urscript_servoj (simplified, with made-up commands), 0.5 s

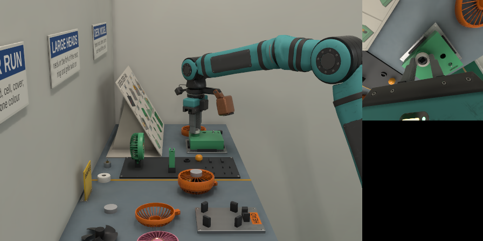R joints 17 20 83 0 77 162, 823 -234 71, -1 0 -100, 2 -100 0, 32. Base. Camera 77 1109 509, 50 -83 -26, -86 -52 1
servoj([0.2982, 0.3577, 1.4455, 0.0001, 1.3397, 2.8193])
rq_move(180)
set_base([0.000, 0.000, 0.0000])

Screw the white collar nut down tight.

servoj([0.2984, 0.3594, 1.4442, 0.0021, 1.3411, 2.8750])
rq_move(155)
set_base([0.000, 0.000, -0.0002])
